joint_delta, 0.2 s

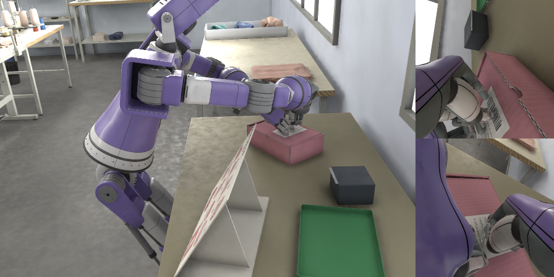R joints 104 -2 -97 51 110 -55 -36, 526 144 877, -14 -9 -99, 12 99 -10, 0, tips 19 63 106, 21 43 63, 6 40 64, -10 38 59. L joints 72 53 -72 126 17 -57 8, 491 118 891, 55 27 -79, -47 88 -2, 8, tips 13 -30 124, 15 -63 125, 6 -44 74, -10 -40 66. Torso joints 439. Base. Camera 246 -1370 1579, -3 90 -43, 100 1 -5

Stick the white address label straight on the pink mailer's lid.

R497494498490500496496500t501501504i500499501m500499500r500500500 L497500497491503508499501t504500500i500499500m500500500r501500500 B500500500
